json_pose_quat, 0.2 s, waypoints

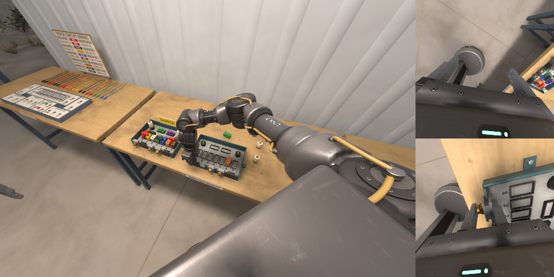R 553 -173 59, 0 0 -100, 65 -76 0, 31. L 430 370 373, 0 0 -100, 84 -54 0, 110. Base. Head -28 49. Camera 119 -37 758, 58 -31 -75, -48 -88 0
{"right": {"position": [0.553, -0.173, 0.059], "rotation": [0.000, -0.939, -0.344, 0.001], "gripper": 0.031}, "left": {"position": [0.430, 0.370, 0.373], "rotation": [0.000, -0.878, -0.479, 0.000], "gripper": 0.110}, "base": [0.000, 0.000, 0.000], "head": [-0.497, 0.851]}

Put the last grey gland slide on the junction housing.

{"right": {"position": [0.553, -0.173, 0.048], "gripper": 0.000}}
